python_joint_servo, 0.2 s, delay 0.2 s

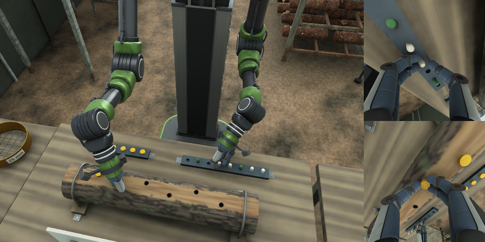R joints -5 25 87 25 -79 143, 655 -129 152, 0 0 -100, -72 -69 0, 11, tips 0 -15 145, 12 13 147, -12 14 146. L joints 5 -19 112 44 -51 126, 448 167 35, 25 -18 -95, 79 -53 31, 16, tips 0 17 146, 12 -16 147, -12 -16 147. Torso joints 670. Base. Camera 993 159 945, -61 -15 -78, -21 98 -2
right.servo_j([-0.081, 0.431, 1.510, 0.428, -1.378, 2.499])
right.gripper.move(0.011)
right.move_thumb(0.000, -0.015, 0.145)
right.move_index(0.012, 0.013, 0.147)
right.move_middle(-0.012, 0.014, 0.146)
left.servo_j([0.090, -0.337, 1.962, 0.765, -0.896, 2.194])
left.gripper.move(0.016)
left.move_thumb(0.000, 0.017, 0.146)
left.move_index(0.012, -0.016, 0.147)
left.move_middle(-0.012, -0.016, 0.147)
torso.move(0.670)
base.move(0.000, 0.000, 0.000)

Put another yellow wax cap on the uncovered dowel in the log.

right.servo_j([-0.081, 0.429, 1.510, 0.427, -1.376, 2.498])
right.gripper.move(0.020)
right.move_thumb(0.000, -0.019, 0.145)
right.move_index(0.012, 0.019, 0.147)
right.move_middle(-0.012, 0.018, 0.146)
left.servo_j([0.090, -0.337, 1.963, 0.765, -0.897, 2.194])
